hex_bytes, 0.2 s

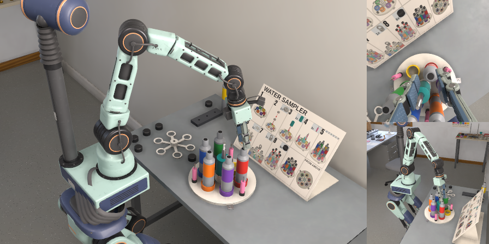R 221 1037 1293, 21 98 5, 27 -1 -96, 37. Base. Camera 1264, 0 59 81, 100 0 0

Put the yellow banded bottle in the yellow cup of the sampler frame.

8856A274C8148387E8A50800800800
